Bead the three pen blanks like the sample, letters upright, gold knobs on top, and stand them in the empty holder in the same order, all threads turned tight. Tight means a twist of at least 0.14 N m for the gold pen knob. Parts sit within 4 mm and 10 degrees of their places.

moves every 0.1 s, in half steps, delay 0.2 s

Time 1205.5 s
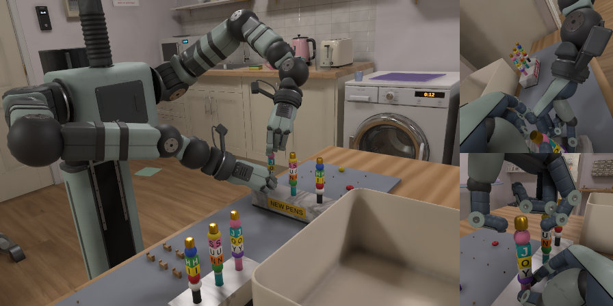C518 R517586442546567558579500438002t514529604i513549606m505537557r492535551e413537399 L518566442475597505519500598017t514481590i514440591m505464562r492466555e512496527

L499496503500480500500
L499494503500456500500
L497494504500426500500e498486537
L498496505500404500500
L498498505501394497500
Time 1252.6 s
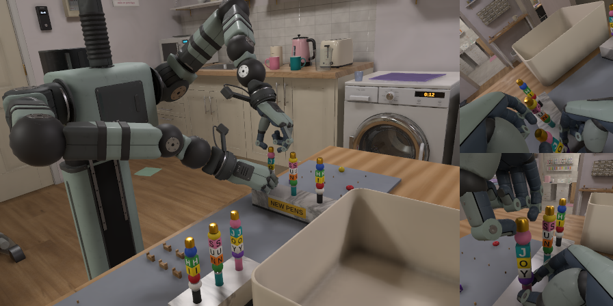C518 R517586443546567558579500438002t514529604i514548605m506538552r492536547e413537399 L520566442483596480420499560017t514481590i514440591m505463563r492466555e503485528

L495504503501412497500i500501500
L495504503499434498500t500497499i500503499m500500499r500500499
L496504502500462500500t500499500i500501500m499500500r500499500
Li500501500r500499500
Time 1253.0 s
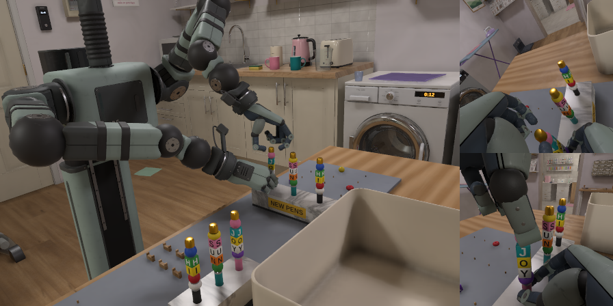C518 R517586442546567559579500438002t514529604i513548605m506538552r492536547e414537399 L520566442503597474400500491016t514481590i514442591m505463563r492466555e490483506

Lt501496499i501504499m500500499r500500499
Lt500499500i500500501m501500500r500500501
Lt500497499i500503499m500500499r500500499
L499498503t500499501i500501501m500500501r500500501
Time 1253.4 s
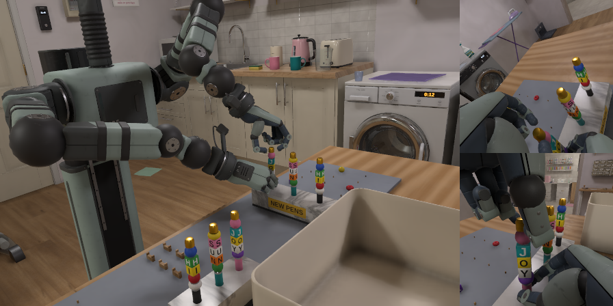C518 R517586443546567559579500438002t514529604i513548605m506538552r492536547e414537399 L520566442507596475403500474013t514479590i514443591m505463562r492466555e487484501

L500498504t500497501i500505501
Lt500497501i500504501
L499500503500504500500t501496500i501505500
L498498501500520500500i501506500
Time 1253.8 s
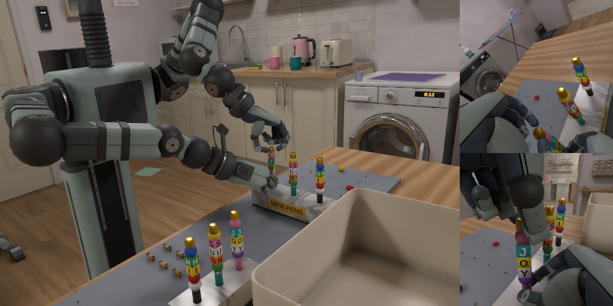C518 R517586443546567559579500438002t514529604i513548605m506538552r492536547e414537399 L520566442507597475403500474009t514476590i515446592m505463562r492466555e487484501

L501498502500542500500t500502500i501506500
L501498502498566501500t500502500i500502500
L501498502498582501500t500497498i500503497m500500499r500500499
L500498500498588501500t501492496i501505495m500500497r500500497
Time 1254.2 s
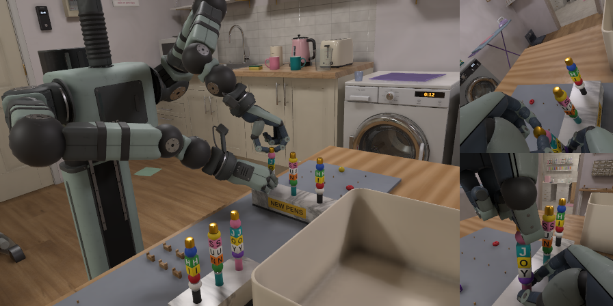C518 R517586442546567559579500438002t514529604i513549605m506538552r492536547e414537399 L520566442503597475401500490004t515474591i515451593m505463562r492466556e489483505

L499498498500590500500t501489495i502507495
L499496498500590500500t501491496m500500497e561536581
L499496498498590501500t500490496i501508496m500500497r500500498
L499496498498590501500i501509496r500500498
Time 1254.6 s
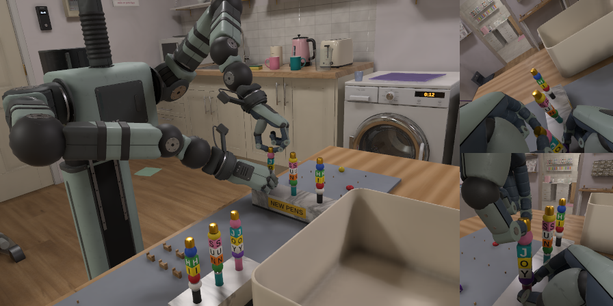C518 R517586443546567558579500438002t514529604i513548605m506538552r492536547e413537399 L519567442487597478413500549003t515473590i516453591m505463560r492466553e501483524

L499498498498590501500m500500497r500500498
L496498497498590501500t501492496i502508496r500500498
L496498497500586500500t501493497i500507496m500500497r500500498
L495498498500574500500t501494498i499506497r500500498
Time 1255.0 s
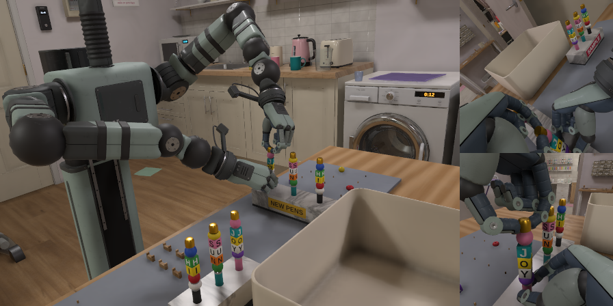C518 R517586443546567558579500438002t514528604i513548605m506538552r492536547e413537399 L519566442476597490462500592002t515473590i517453592m505463557r492466551e510491534

L496500500500556500500t500497499i499504498
L496500502500532500500t500499499i500501499m500500501r500500501
Lt500500499i501500500
Li501499500
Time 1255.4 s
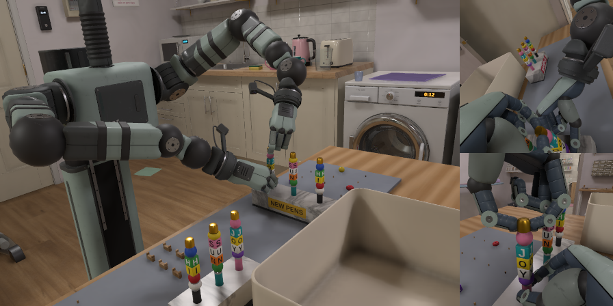C518 R517586442546567558579500438002t514528604i513548605m506538552r492536547e413537399 L519566442475597503514500599003t515473590i516453592m505463554r492466549e512496528

Lt500501500
L498498501500500500500i500499500
Lt499504500i500497499
Lt499507501i500491500m500500502r500500502
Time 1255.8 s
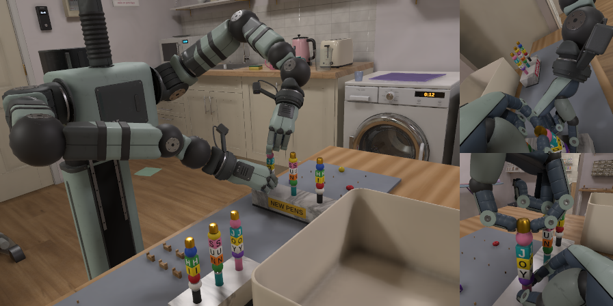C518 R517586443546567558579500438002t514528604i513548605m506538552r492536547e413537399 L519567442475597505519500598004t515474590i517451592m505463556r492466550e512496527

Lt499509501i499489499m500500504r500500503
Rt499510497 Lt500505500i498492500m500500505r500500504
Lt500501500m500500504
Lt500498499i498499500m500500503r500500502
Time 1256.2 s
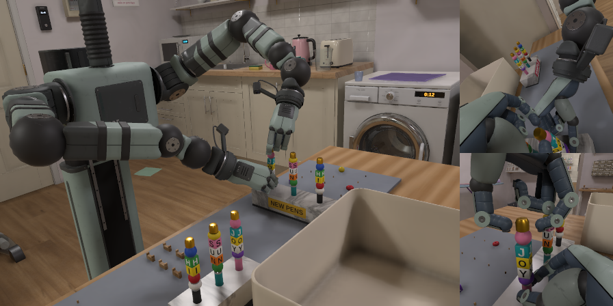C518 R517586443546567558579500438002t514528604i513548605m506538552r492536547e413537399 L519567442475597505519500598015t514481591i517444592m505463557r492466552e512496527

hold
Li499500500r500500501
L498496501500496500500
L498496501500478500500
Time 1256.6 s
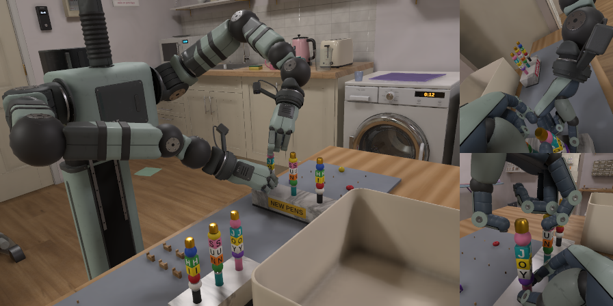C518 R517586443546567559579500438002t513528604i513548605m506538552r492536547e413537399 L519567442475597505519500598017t514481590i515440592m505463562r492466555e512496527

L497494504500454500500
L498494505500424500500
L500496504502402499500
L500498504502392499500e479470503
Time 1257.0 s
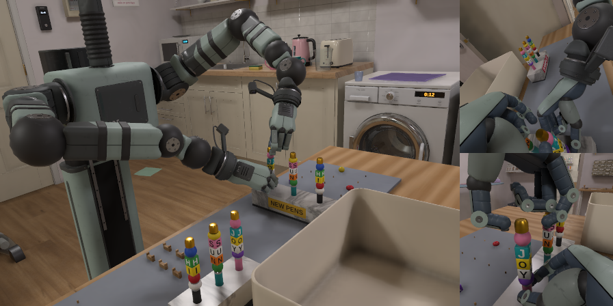C518 R517586443546567559579500438002t513528604i513548605m506538552r492536547e413537399 L519566442474597501502500600017t514481590i514440592m505463562r492466555e512494530

L497498504501390497500
L497498504501390497500
L497498504501392497500
L496500502501392497500
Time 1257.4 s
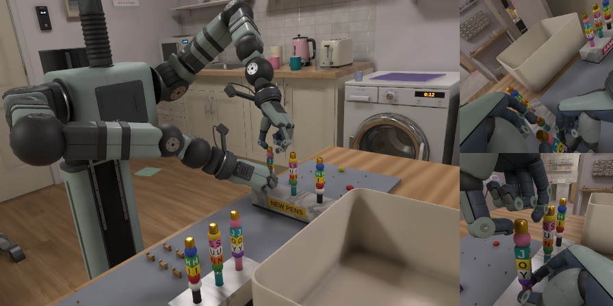C518 R517586443546567558579500438002t513528604i513548605m506538552r492536547e413537399 L519566442480596483433499574017t514481590i514440592m505463562r492466555e507487532

L496500502501392497500t500499500i500502500
L495504503499412498500i500501500
L495506503500434500500t500496500i500504499m500500499r500500499
L496504502500464500500t500498500i500502500m500500501r500501500
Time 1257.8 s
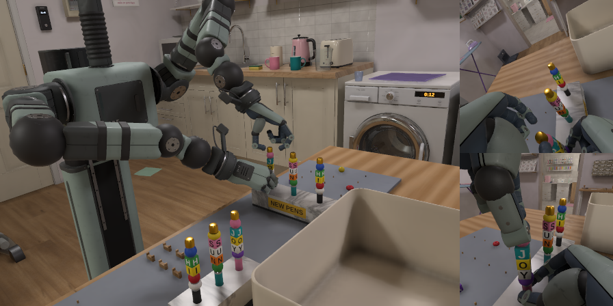C518 R517586443546567559579500438002t513528604i513548605m506538552r492536547e414537399 L520566442499597474400500505017t514481590i514440592m505463562r492466555e492482511

Lt500498499i500503499m500501500r500500499
Rt502510497i501492497 L499500503500498500500t500501500i500500501m500500501r500500501
Lt501500500i500501500
Lt500500501i500500501
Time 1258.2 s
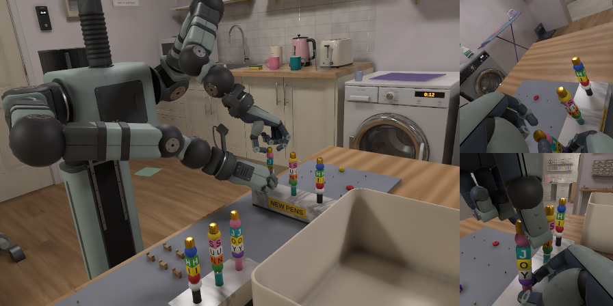C518 R517586443546567559579500438002t513528604i513548605m506538552r492536547e414537399 L519567442507596474403500475012t514478590i514443591m505464562r492466555e487484501

L496498502
L495498503t500499500i500502500
L495498504t500496500i500505500
Lt500495500
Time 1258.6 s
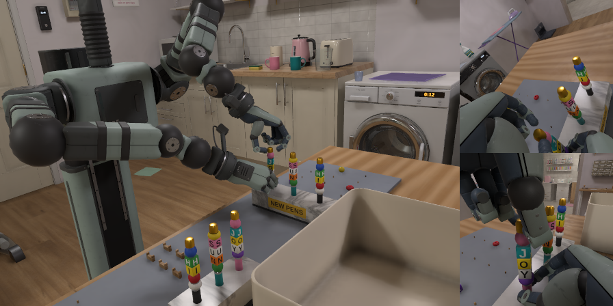C518 R517586443546567559579500438002t513529604i513548605m506538552r492536547e414537399 L519567443507596474403500474012t514478590i514443592m505463563r492466556e487484501

Li500505500
Li501505500
Lt500498500i501505500
Lt501500500i501506500
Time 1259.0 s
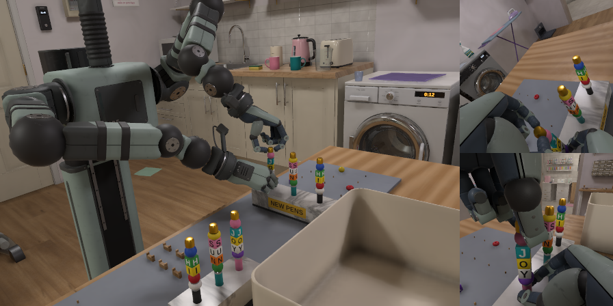C518 R517586443546567559579500438002t513529604i513548605m506538552r492536547e414537399 L519567443507596474403500474006t514474591i515448592m505463563r492466556e487484501

Lt500500499i500502498r500500499
Lt501496497i501505496m500500498r500500498
Lt501491495i502507494m500500497
Lr500500497
